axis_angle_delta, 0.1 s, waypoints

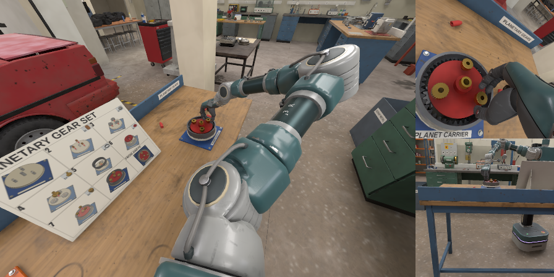R 187 -670 928, 1 0 -100, 85 -52 1, 32, tips 15 23 125, 24 70 126, 6 70 125, -10 41 65, -22 40 59. Base. Head -78 46. Camera 66 -85 1393, 14 -68 -72, -98 -21 0

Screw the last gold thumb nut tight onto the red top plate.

position: -0.1 0.0 0.0; rotation: 0.00 0.02 1.00 15.3; gripper: 1.9; thumb: 0.0 0.7 0.0; index: 0.0 -0.8 0.0; middle: 0.0 -0.5 0.1; ring: 0.0 0.0 0.0; little: 0.0 0.0 0.0
base: 0.0 0.0 0.0
head: 0.9 0.1
